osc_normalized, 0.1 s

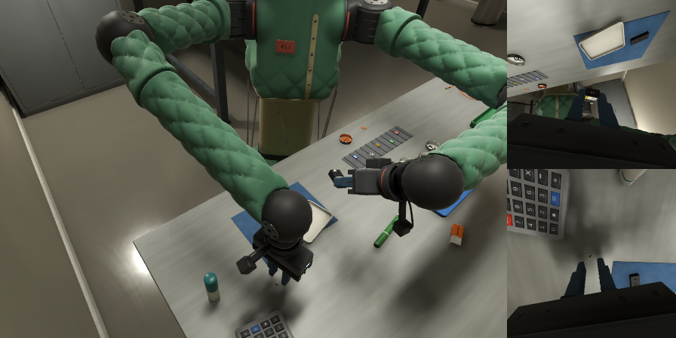R 919 -58 834, 0 0 -100, -61 -79 0, 22. L 763 78 959, -59 -44 -68, 31 -90 32, 24. Camera 1254 -93 1496, -70 -4 -72, -5 100 -1

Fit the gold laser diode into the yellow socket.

[-0.001, 0.000, -0.032, 0.000, 0.000, 0.000, 0.59, 0.001, -0.002, -0.001, 0.000, 0.000, 0.000, 1.00]
